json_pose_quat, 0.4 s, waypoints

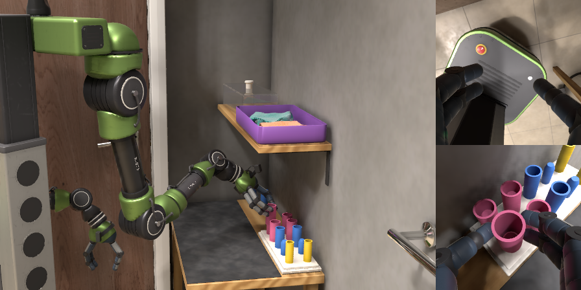R 587 -369 846, 8 -78 -62, -99 -12 2, 27, tips 0 -22 145, 12 21 146, -12 22 147. L 258 60 645, 0 0 -100, 45 -89 0, 56, tips 0 37 145, 12 -36 147, -12 -36 146. Base. Camera -873 -1267 1480, 77 59 -24, 61 -80 0
{"right": {"position": [0.587, -0.369, 0.846], "rotation": [0.296, 0.678, -0.592, 0.320], "gripper": 0.027, "thumb": [0.000, -0.022, 0.145], "index": [0.012, 0.021, 0.146], "middle": [-0.012, 0.022, 0.147]}, "left": {"position": [0.258, 0.060, 0.645], "rotation": [0.000, -0.973, -0.232, -0.001], "gripper": 0.056, "thumb": [0.000, 0.037, 0.145], "index": [0.012, -0.036, 0.147], "middle": [-0.012, -0.036, 0.146]}, "base": [0.000, 0.000, 0.000]}

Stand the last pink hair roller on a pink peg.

{"right": {"position": [0.587, -0.369, 0.818], "rotation": [0.295, 0.678, -0.592, 0.319], "gripper": 0.012, "thumb": [0.000, -0.014, 0.143], "index": [0.012, 0.015, 0.144], "middle": [-0.012, 0.014, 0.144]}, "left": {"rotation": [0.000, -0.973, -0.232, -0.002]}}
